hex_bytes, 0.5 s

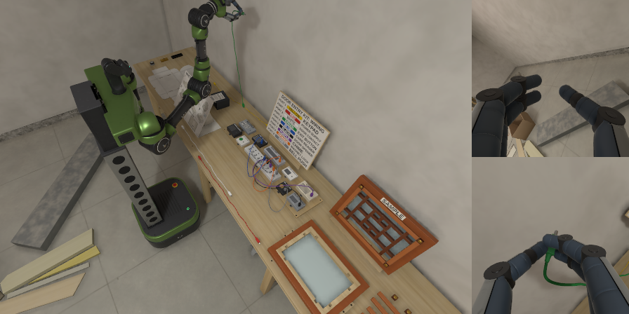R 16 558 1352, 82 38 44, 0 76 -65, 0, tips 0 -12 145, 12 -1 143, -12 10 146. L -982 1123 1660, -96 25 10, 25 72 64, 22, tips 0 20 145, 12 -20 147, -12 -19 147. Base. Camera 1360, 0 79 62, 100 0 0

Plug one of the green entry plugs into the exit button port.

800800800800800800FFF8008117F0800800800800800800800800800800800800D32800800800800800800800800800800800800
